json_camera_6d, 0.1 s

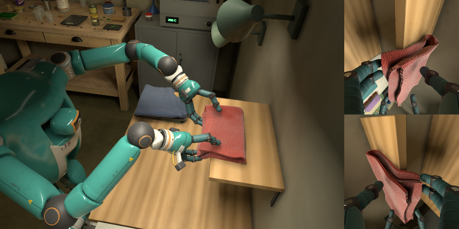R 107 108 794, 80 23 55, -57 53 62, 70, tips 0 -44 146, 12 43 147, -12 43 147. L 135 2 915, 65 76 -4, 58 -53 -62, 69, tips 0 44 145, 12 -43 146, -12 -43 146. Base. Camera 1783, 3 -75 -66
{"right": {"position": [0.107, 0.108, 0.794], "rotation": [0.152, 0.813, -0.561, -0.574, 0.535, 0.620], "gripper": 0.070, "thumb": [0.000, -0.044, 0.146], "index": [0.012, 0.043, 0.147], "middle": [-0.012, 0.043, 0.147]}, "left": {"position": [0.135, 0.002, 0.915], "rotation": [0.495, -0.380, 0.782, 0.577, -0.529, -0.622], "gripper": 0.069, "thumb": [0.000, 0.044, 0.145], "index": [0.012, -0.043, 0.146], "middle": [-0.012, -0.043, 0.146]}, "base": [0.000, 0.000, 0.000]}

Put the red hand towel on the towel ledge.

{"right": {"position": [0.107, 0.108, 0.794], "rotation": [0.152, 0.813, -0.562, -0.573, 0.536, 0.621], "gripper": 0.070, "thumb": [0.000, -0.044, 0.146], "index": [0.012, 0.043, 0.147], "middle": [-0.012, 0.043, 0.147]}, "left": {"position": [0.135, 0.001, 0.915], "rotation": [0.495, -0.380, 0.782, 0.576, -0.530, -0.622], "gripper": 0.070, "thumb": [0.000, 0.044, 0.145], "index": [0.012, -0.043, 0.146], "middle": [-0.012, -0.043, 0.146]}, "base": [0.000, 0.000, 0.000]}
